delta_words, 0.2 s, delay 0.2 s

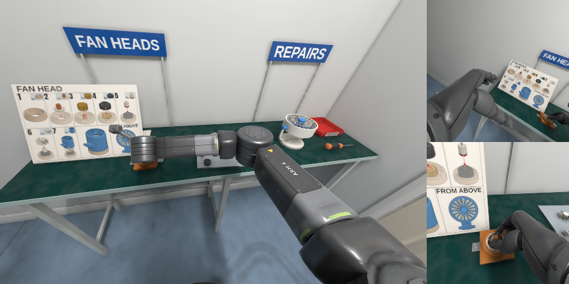R -255 437 423, -51 85 14, 27 0 96, 0, tips 15 37 124, 16 59 125, 6 45 63, -10 42 56, -22 42 51. L -524 197 12, 34 50 79, 84 22 -50, 96, tips 15 12 123, 21 -106 124, 4 -106 125, -13 -107 122, -28 -104 102. Base. Head -25 32. Camera 482, 4 64 77, 100 -7 0

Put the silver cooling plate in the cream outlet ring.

R down 6 near 3t501513496i502490496m500500500r500500500l500500500 L right 0 tipaway 0 B500500500
